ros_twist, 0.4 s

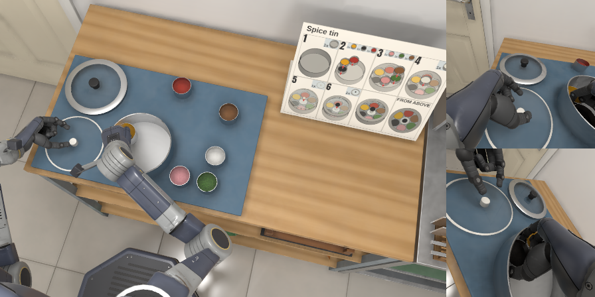R 473 54 58, 0 0 -100, 84 54 0, 40, tips 15 8 125, 15 81 126, 6 45 64, -10 42 57, -22 41 51. L 474 206 83, 23 -65 -72, -94 -34 0, 22, tips 15 -21 125, 15 -73 126, 6 -43 75, -9 -40 66, -22 -39 60. Base. Camera 164 -326 1212, 31 7 -95, 23 -97 0

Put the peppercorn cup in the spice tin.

right_twist: {linear: {x: -0.001, y: 0.000, z: 0.009}, angular: {x: 0.00, y: 0.00, z: 0.02}}
right_gripper: {position: 0.039}
right_thumb: {thumb_x: 0.000, thumb_y: 0.000, thumb_z: 0.000}
right_index: {index_x: 0.000, index_y: 0.000, index_z: 0.000}
right_middle: {middle_x: 0.000, middle_y: 0.000, middle_z: 0.005}
right_ring: {ring_x: 0.000, ring_y: 0.000, ring_z: 0.006}
right_little: {little_x: -0.001, little_y: 0.000, little_z: 0.006}
left_twist: {linear: {x: 0.000, y: 0.000, z: 0.000}, angular: {x: 0.00, y: 0.00, z: 0.00}}
left_gripper: {position: 0.021}
left_thumb: {thumb_x: 0.000, thumb_y: 0.000, thumb_z: 0.000}
left_index: {index_x: 0.000, index_y: 0.000, index_z: 0.000}
left_middle: {middle_x: 0.000, middle_y: 0.000, middle_z: 0.000}
left_ring: {ring_x: 0.000, ring_y: 0.000, ring_z: 0.000}
left_little: {little_x: 0.000, little_y: 0.000, little_z: 0.000}
cmd_vel: {linear: {x: 0.000, y: 0.000}, angular: {z: 0.000}}
